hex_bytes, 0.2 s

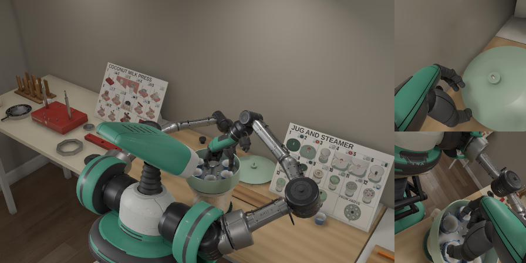R 59 954 1259, 0 100 0, -99 0 14, 41, tips 15 9 124, 15 85 126, 6 44 74, -10 40 66, -21 39 59. L 174 1160 1647, 0 100 -1, -82 0 -58, 43, tips 15 -18 124, 24 -75 126, 6 -76 125, -10 -40 66, -22 -39 60. Base. Camera 1234, -1 54 84, 100 2 0

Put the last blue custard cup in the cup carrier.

7F05B57E27FC7F28FC9188008008008008008008008008008008008008008008008008008008008008008CA800800800800800800800800800800800800800800800800800800
